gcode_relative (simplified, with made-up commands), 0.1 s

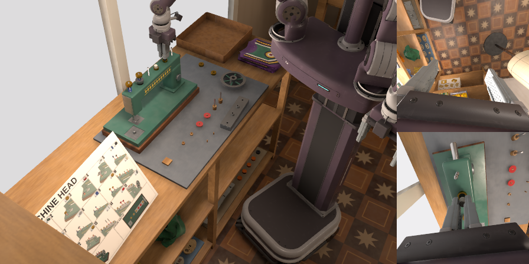R 382 -527 254, 0 -1 -100, -34 94 -1, 11. L 294 359 432, 0 0 -100, 0 100 0, 94. Base. Camera 1072 623 1230, -41 -55 -73, -80 60 -1

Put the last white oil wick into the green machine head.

T1 G91 G1 X-0.7 Y-0.5 Z-1.1 A0.0 B0.0 C0.0 S0.4
